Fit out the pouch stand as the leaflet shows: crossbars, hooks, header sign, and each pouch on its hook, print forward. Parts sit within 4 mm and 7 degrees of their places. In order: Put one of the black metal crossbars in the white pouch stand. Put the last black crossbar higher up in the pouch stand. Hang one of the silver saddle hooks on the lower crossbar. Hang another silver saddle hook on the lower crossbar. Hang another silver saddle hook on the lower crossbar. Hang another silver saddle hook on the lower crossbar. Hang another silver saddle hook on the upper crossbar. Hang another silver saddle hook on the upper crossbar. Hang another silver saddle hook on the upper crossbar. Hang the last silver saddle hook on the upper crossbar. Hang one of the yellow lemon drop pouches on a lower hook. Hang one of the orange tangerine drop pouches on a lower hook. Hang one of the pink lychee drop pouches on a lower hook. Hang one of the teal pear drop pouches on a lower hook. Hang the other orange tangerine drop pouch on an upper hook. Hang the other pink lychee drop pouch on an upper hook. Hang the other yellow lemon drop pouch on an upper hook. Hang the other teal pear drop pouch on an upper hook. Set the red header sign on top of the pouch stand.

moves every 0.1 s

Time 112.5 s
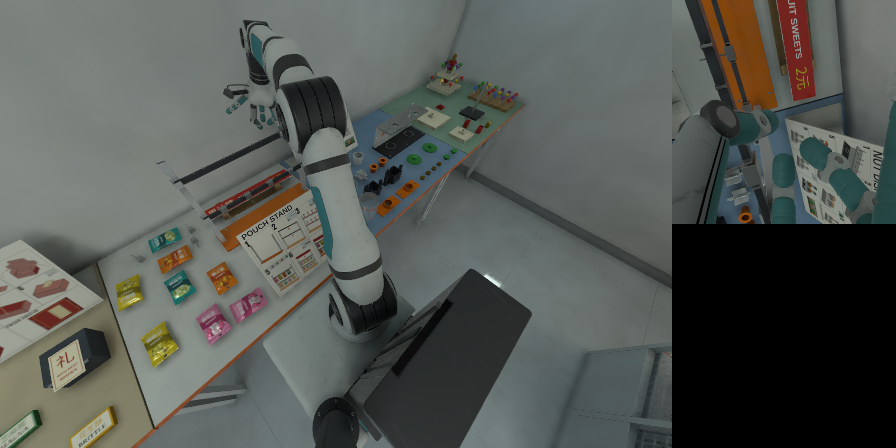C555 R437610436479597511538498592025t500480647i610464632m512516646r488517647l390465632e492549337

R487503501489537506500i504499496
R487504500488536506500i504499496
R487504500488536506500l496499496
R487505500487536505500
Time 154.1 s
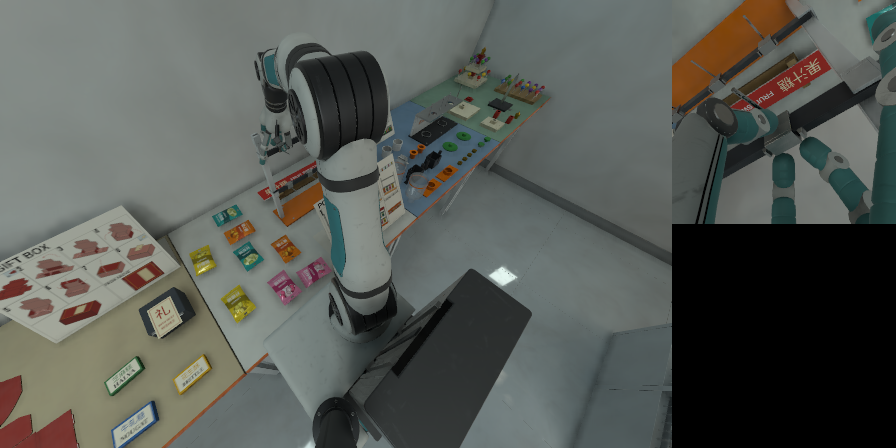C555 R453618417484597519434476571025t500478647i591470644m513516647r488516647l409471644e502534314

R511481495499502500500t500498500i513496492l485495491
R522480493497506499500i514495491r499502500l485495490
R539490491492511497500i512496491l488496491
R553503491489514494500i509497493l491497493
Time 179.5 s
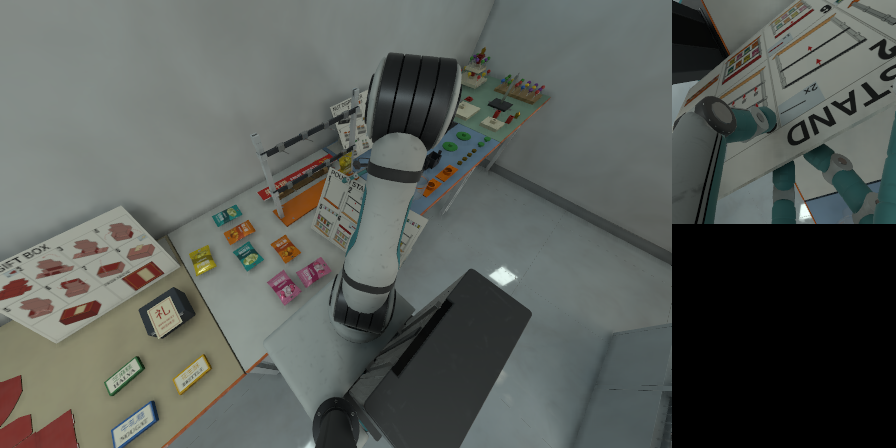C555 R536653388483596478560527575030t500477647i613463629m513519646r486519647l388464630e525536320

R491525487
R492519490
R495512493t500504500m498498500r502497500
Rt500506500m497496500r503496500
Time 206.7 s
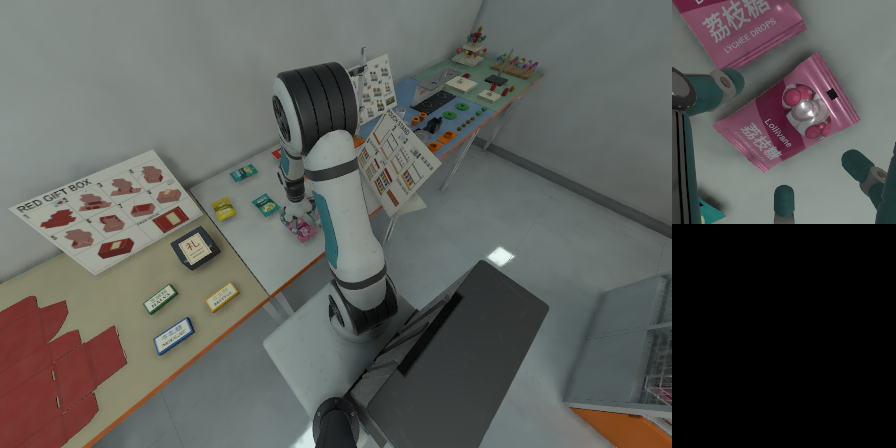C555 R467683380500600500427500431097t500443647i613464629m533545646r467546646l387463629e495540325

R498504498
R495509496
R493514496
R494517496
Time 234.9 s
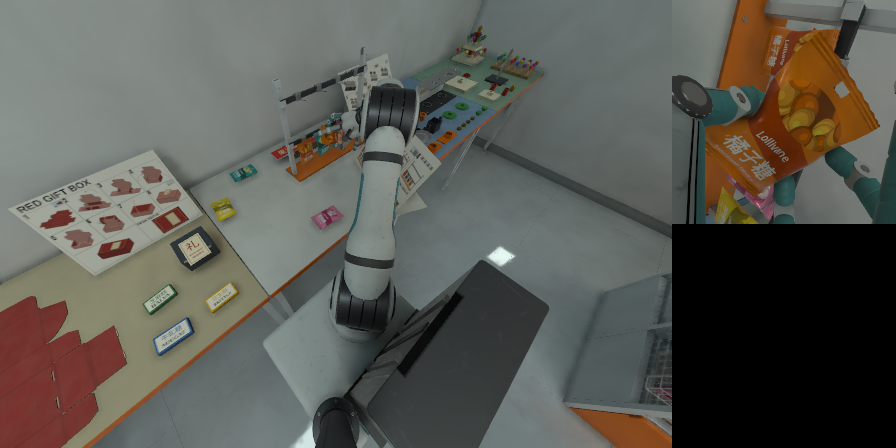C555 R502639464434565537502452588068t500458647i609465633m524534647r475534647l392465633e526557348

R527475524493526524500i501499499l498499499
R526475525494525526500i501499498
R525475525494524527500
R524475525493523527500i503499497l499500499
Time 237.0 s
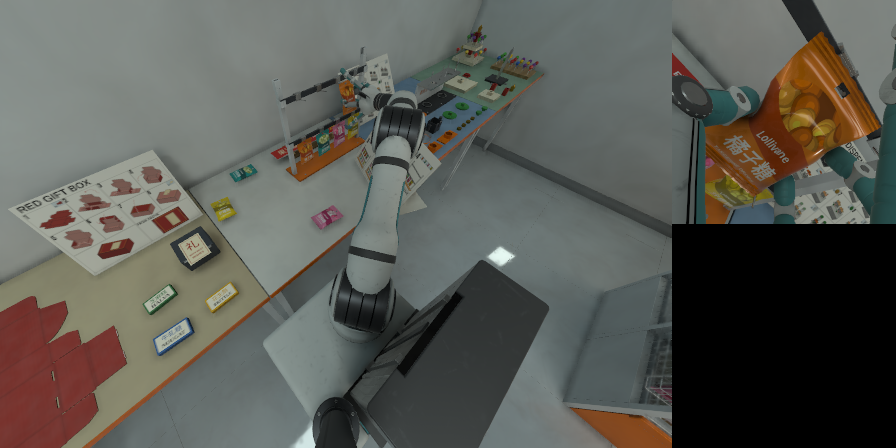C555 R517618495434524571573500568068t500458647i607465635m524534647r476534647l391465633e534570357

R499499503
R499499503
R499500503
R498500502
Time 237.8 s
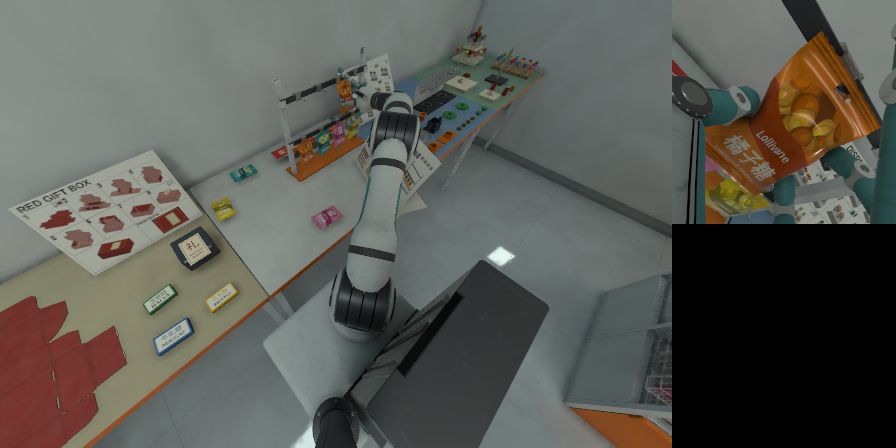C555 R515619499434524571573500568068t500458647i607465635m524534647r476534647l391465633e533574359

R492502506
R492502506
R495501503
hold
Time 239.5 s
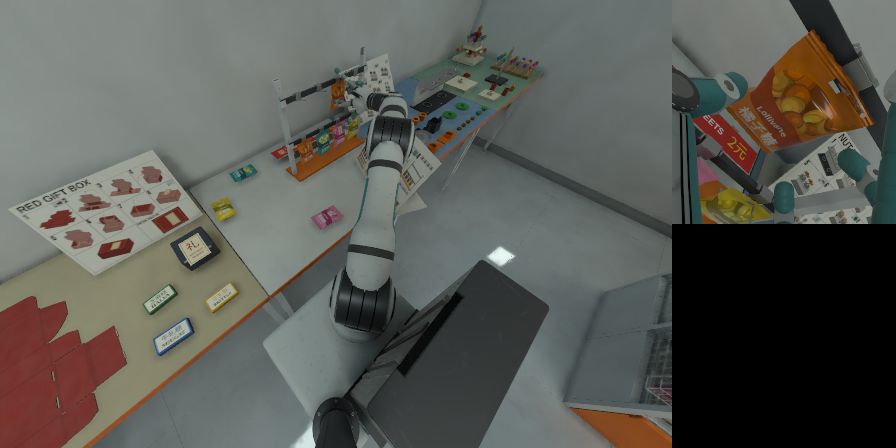C555 R512621502434524571573500568091t500446647i609465633m531543647r469543647l387463629e532578361

R501499498
R503498495i504499496
R507496490t500499500m501501500r499501500
R513493482499500500500t500497500m502503500r498503500
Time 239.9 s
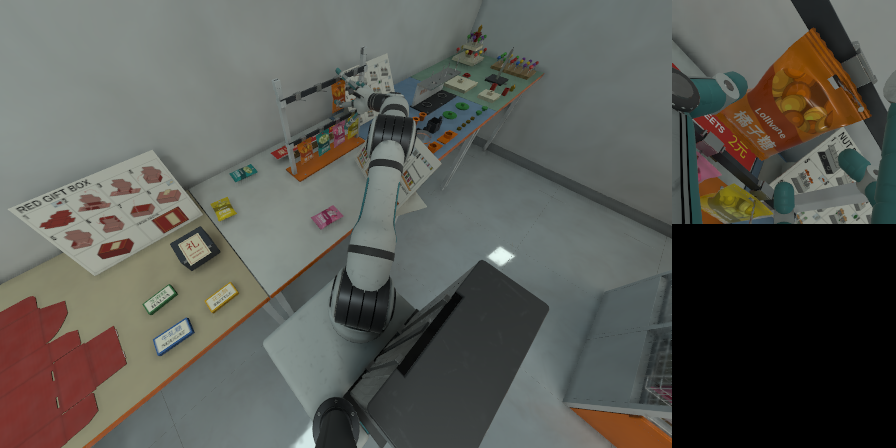C555 R513620500434524571573500568091t500446647i609465633m531544647r469543647l387463629e533576360

R517494474496500501500i502499498
R511504464485501503500
R501516456473501504500
R492523454467503504500i504499496
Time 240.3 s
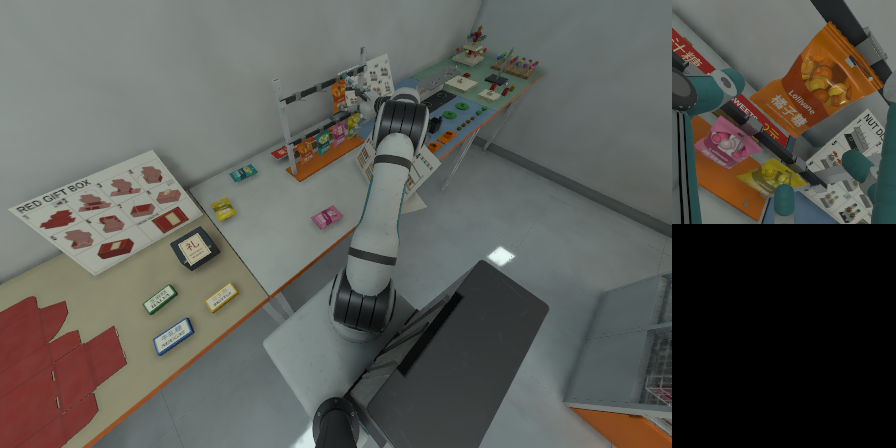C555 R518622488434532568574512566097t500444647i609465633m533546647r467546647l387463629e534564353

R489526455465506504500
R486527456465509502500
R485528456465511500500i502499498
R485529455466513499500
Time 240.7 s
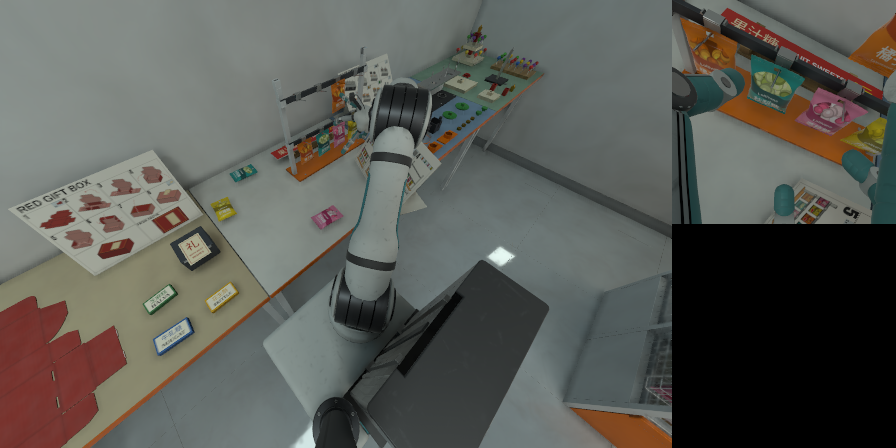C555 R513636467439562549579548539097t500443647i609465633m533546647r467546647l387463629e530555346

R484530454468515497500
R484530453469517495500i504499496
R483530452471519493500
R484531452473520492500
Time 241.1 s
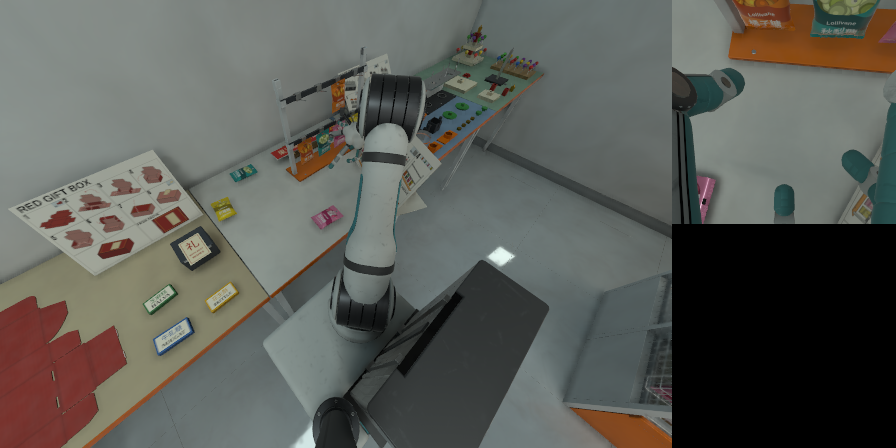C555 R506650447453583529586551494097t500443647i609465633m533546647r467546647l387463629e523548340

R484532451475521491500
R484532450478522489500
R483531450481522488500
R484531450485522487500
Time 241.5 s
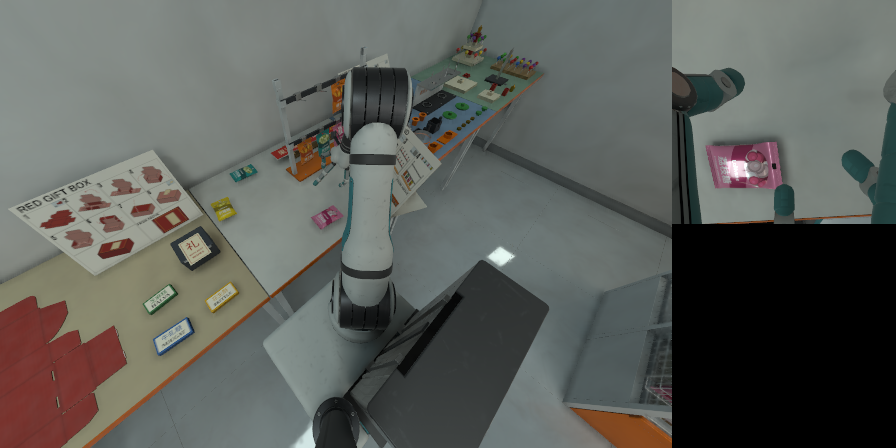C555 R500664425473595512583530453097t500443647i609465633m533546647r467546647l387463629e516544336

R485531450487521487500
R484531450490521487500
R485530452493520488500
R488524459495516490500
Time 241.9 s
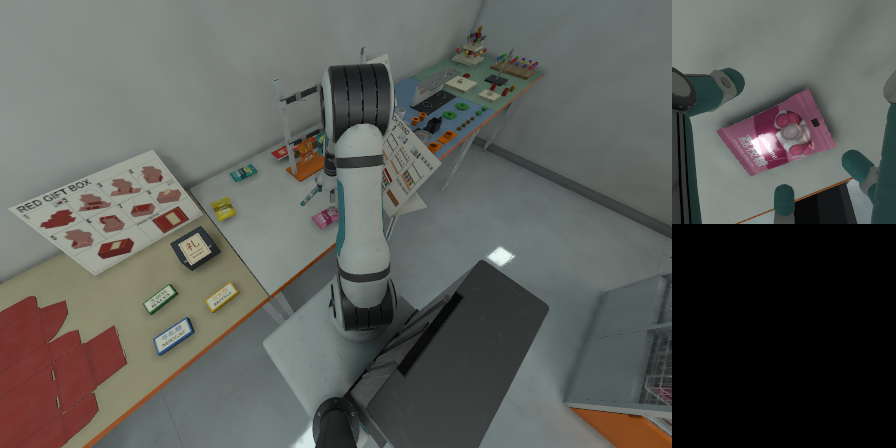C555 R495677407491600503570508429097t500443647i609465633m533546647r467546647l387463629e508542333

R492517470497511493500
R496509484499506496500
hold
hold
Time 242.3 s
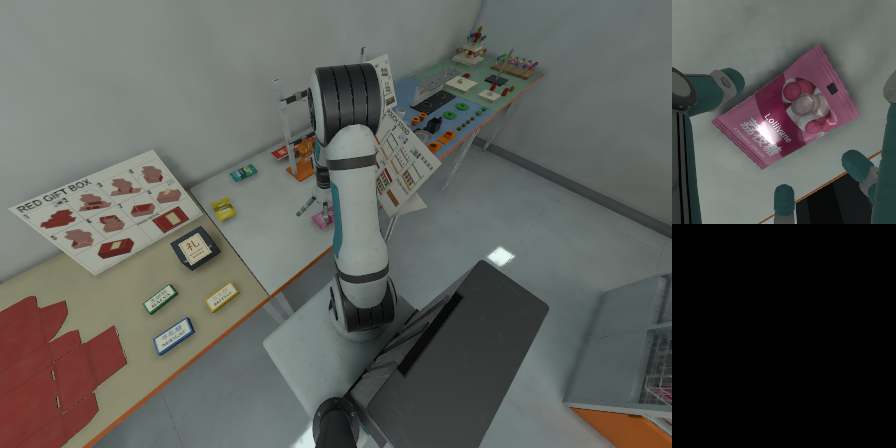C555 R492683396501600501559500420097t500443647i609465633m533546647r467546647l387463629e505542332

hold
hold
hold
R501500500
hold
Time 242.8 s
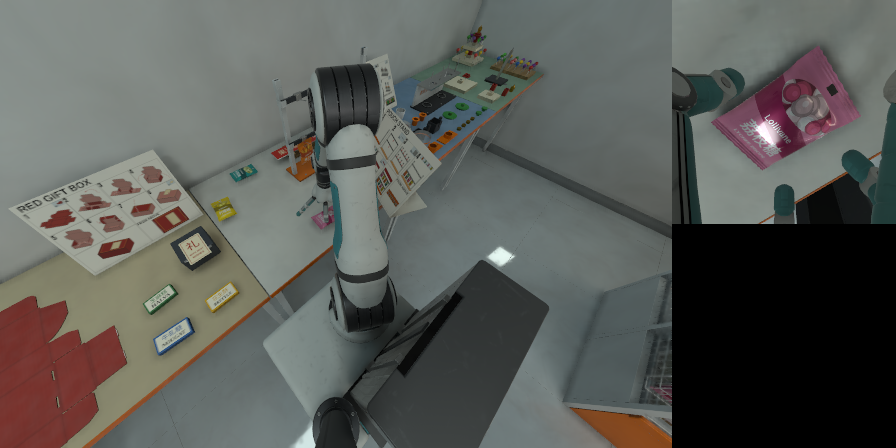C555 R492683397501600500559500420097t500443647i609465633m533546647r467546647l387463629e505543332

hold
hold
R502503496
R503508494500500501500
R504514493
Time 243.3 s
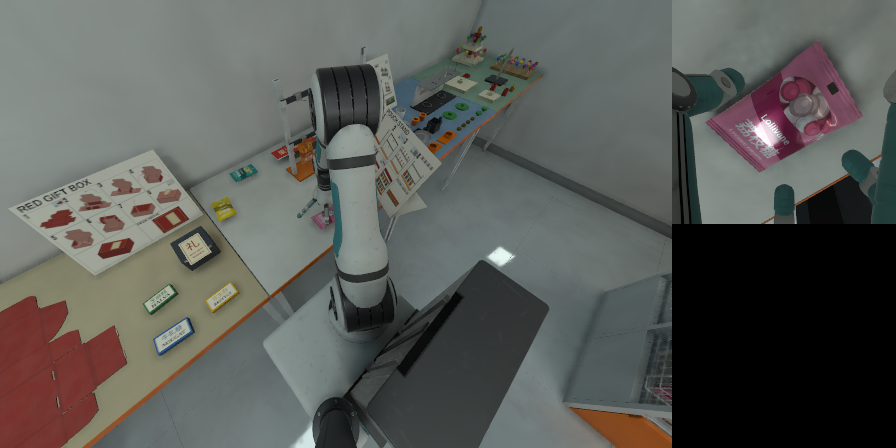C555 R493686395500600500560500420097t500443647i609465633m533546647r467546647l387463629e505543333

R504518494
R502517496
R501514498
R501510499500500500500
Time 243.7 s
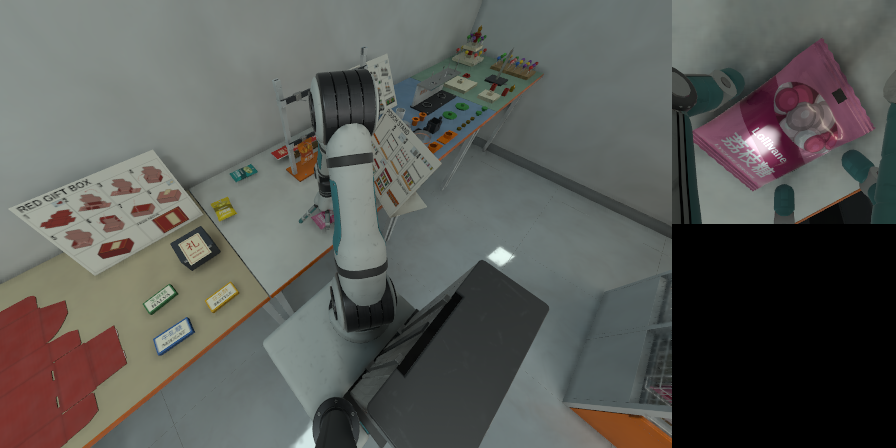C555 R493692394500600500560500420097t500443647i609465633m533546647r467546647l387463629e505546337

R501506499t500502500m499498500r501498500
R500502500t500505500m497496500r503496500
R500500500t500508500m495493500r505493500
Rt500510500m494491500r506491500
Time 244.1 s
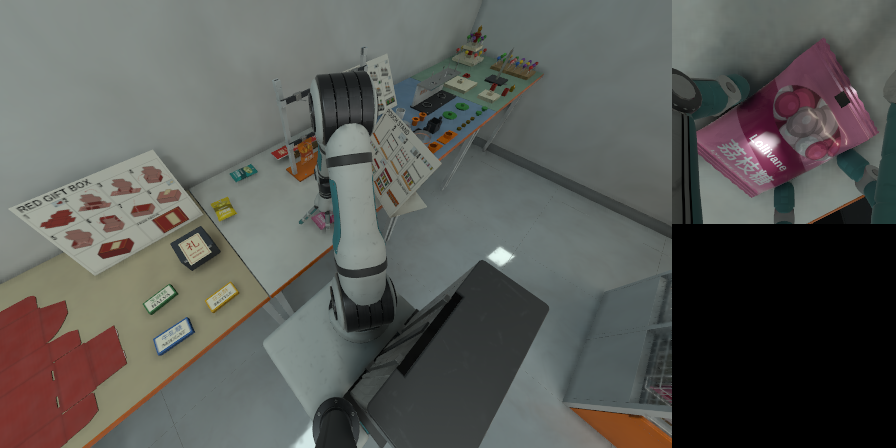C555 R493694394500600500560500420085t500450647i609465633m530541647r470541647l387463629e504547339

Rt500502500m499498500r501498500
Rt500503499i502499498m499498499r501498499l502501502
R501498499t500504499i501499499m498498499r502498499l503501503
R501494499i500499499l503501503
R501488500
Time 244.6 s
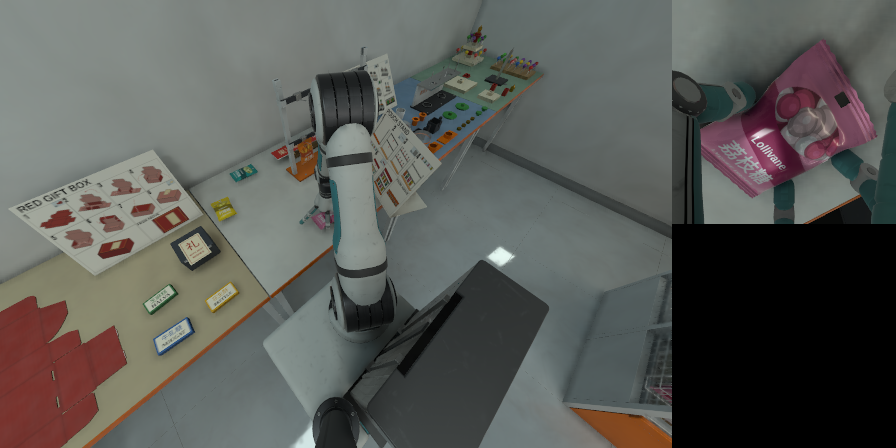C555 R493694394500600500560500420076t500455646i608465633m527538646r473538646l389464631e505547338

R500476501502497499500i501500499
R500466504504493498500i502500498m499498500l501500501
R499462513510484496500r501498500
R498463522517476493500
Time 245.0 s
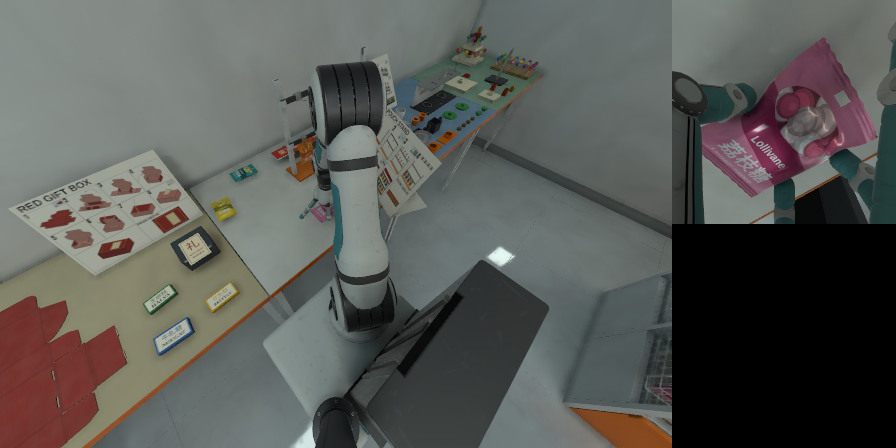C555 R493681397503600508569504428074t500455646i605466636m526537646r474537646l391464633e505540329

R497464527521472492500
R497465530523472494500t500502500
R496462534525475498500
R496460536526480502500
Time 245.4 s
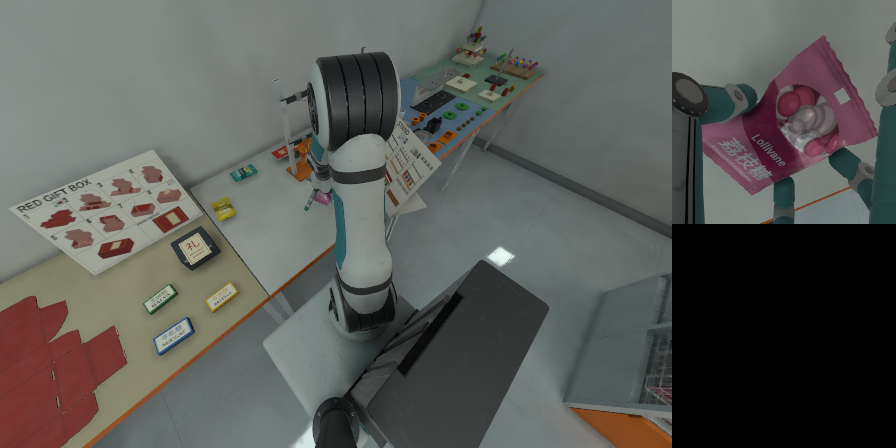C555 R492665412501591542592516464073t500456646i604466637m526537646r474536646l391464633e507534318

R497465531522487505500m499498500r501499500
R497473524517493506500
R498476521515495506500t500502500
R499476521516494506500r501498500
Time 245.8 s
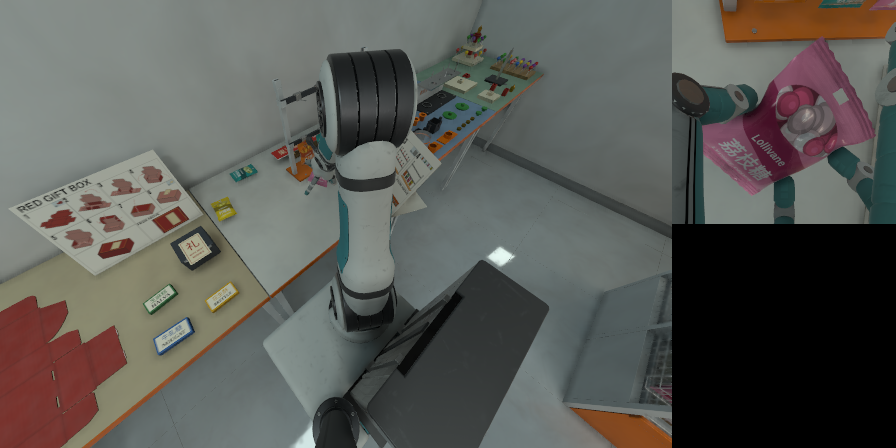C555 R489652424487576564594530484072t500457646i604466637m526536646r474536646l391464633e510533313

R498470526521489505500
R496463531525483502500
R495461531526477498500t500502500m499498500
R495463528526474495500
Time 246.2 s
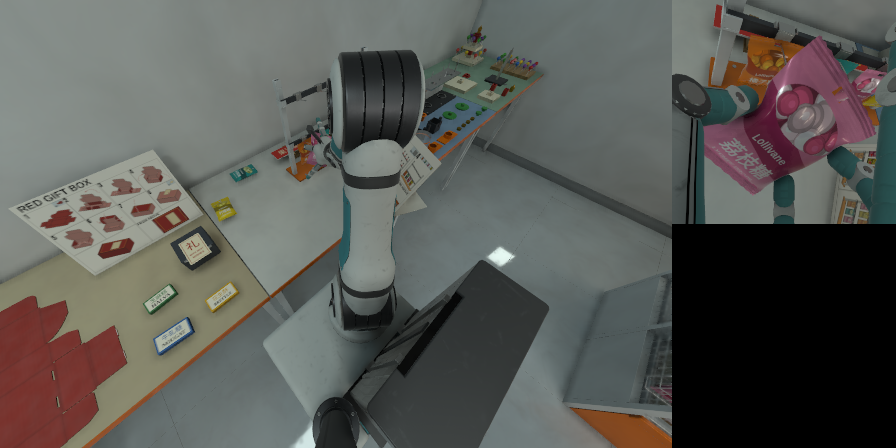C555 R487639435471554579593534511070t500457646i604466637m526535646r475535646l391464633e513533316

R495466526525473493500
R494468525523473492500
R492473524520475492500i505498496
R491479523517479494500
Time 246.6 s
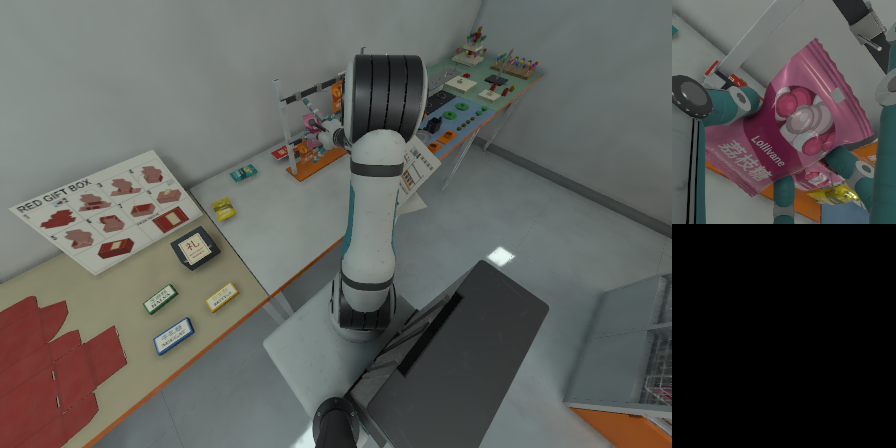C555 R483623448441530575580508559069t500458647i605466636m525534646r475535646l391464633e517537325

R491489517511488497500i505498496l499500499
R492497510504496499500i503499497
R494499504i502499498
Rl498499498
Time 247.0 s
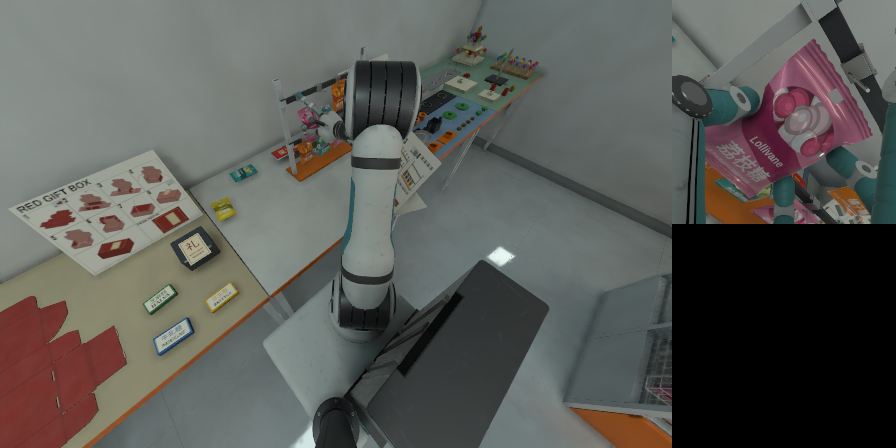C555 R479621453434525571573500568069t500458647i608465634m525534646r475535646l392465634e517541330

Ri503499497l497499497
R501499499
hold
R501494504
R501488508501500500500
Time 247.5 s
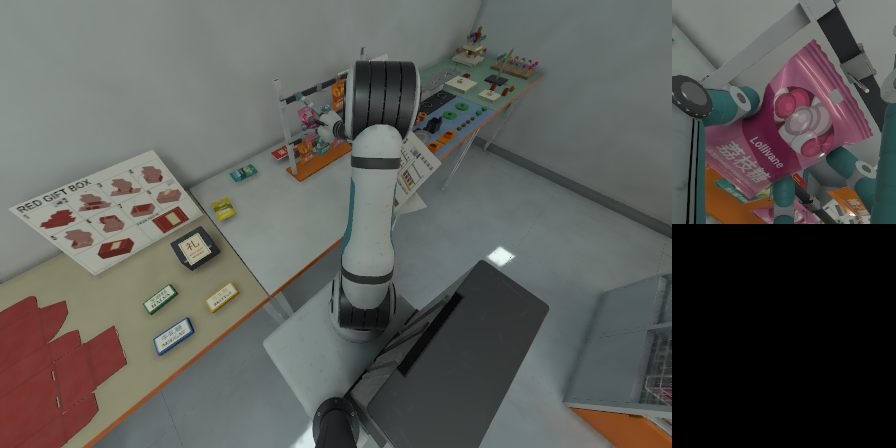C555 R479620454434525571573500568069t500458647i607465634m525534646r475535646l393465634e517541330

R500487509
R500489508
R500493507
R500498505
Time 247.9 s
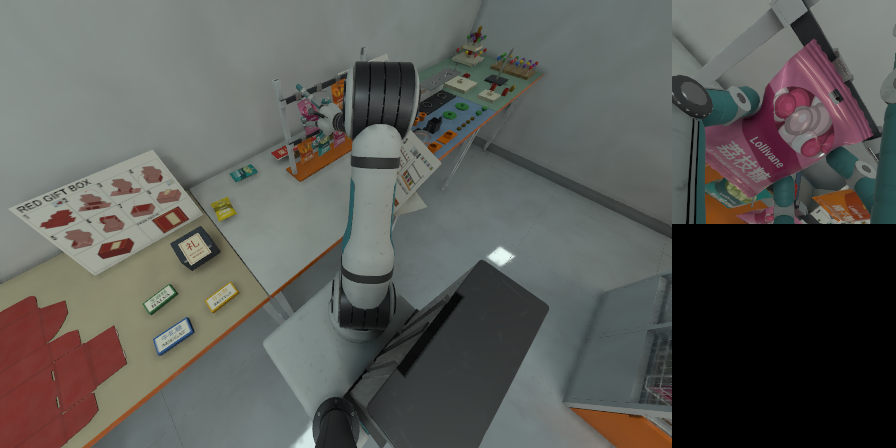C555 R479616458434524571573500568069t500458647i607465634m525534646r475535646l393465634e517541331

R499500504
R499500503i504499496
R499499503
R499499503
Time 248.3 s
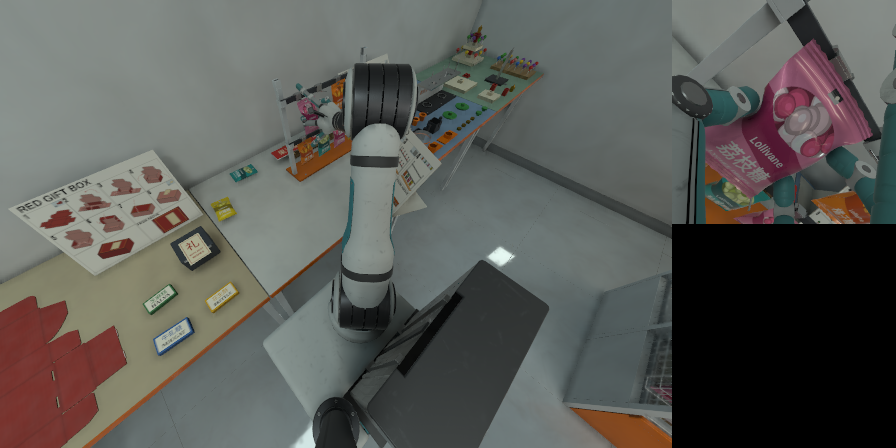C555 R479617460434524571573500568069t500458647i607465634m525534646r475535646l393465634e517542333

R499500503
R499501503
R498500503
R496500503
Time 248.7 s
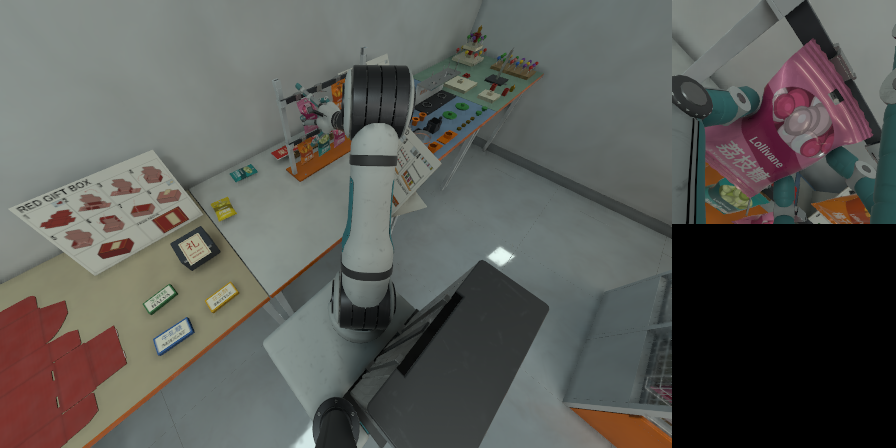C555 R478617462434524571573500568069t500458647i607465634m525534646r475535646l393465634e517543334

R494500505
R493501506
R493502506
R493502506
